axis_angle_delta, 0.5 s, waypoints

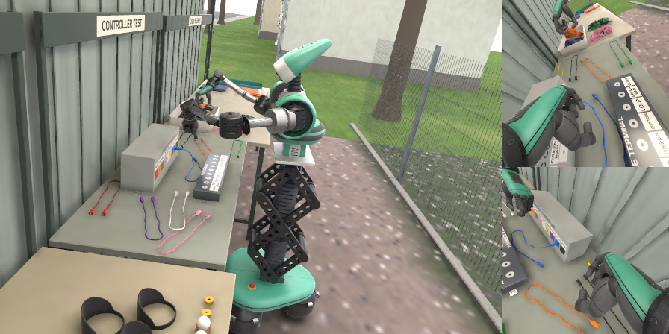R 490 -404 1072, -15 25 -96, 87 49 -1, 14, tips 18 26 107, 17 67 107, 6 43 74, -10 40 66, -22 40 59. L 472 -18 1009, -21 -6 -98, -23 97 -1, 15, tips 17 -26 107, 17 -68 108, 6 -43 74, -10 -40 66, -22 -39 59. Base. Camera 237 1922 1646, -3 -93 -36, -99 -2 13

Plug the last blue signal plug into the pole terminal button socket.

right position: -0.1 -0.5 -0.2; rotation: 0.98 -0.17 -0.03 0.3; gripper: 1.4; thumb: 0.0 0.0 0.0; index: 0.0 -0.1 0.0; middle: 0.0 0.0 0.1; ring: 0.0 0.0 0.0; little: 0.0 0.0 0.0
left position: -0.1 -0.4 0.0; rotation: 0.99 -0.12 -0.10 0.3; gripper: 1.5; thumb: 0.0 0.0 0.0; index: 0.0 0.0 0.0; middle: 0.0 0.0 0.0; ring: 0.0 0.0 0.0; little: 0.0 0.0 0.0
base: 0.0 -0.2 0.0
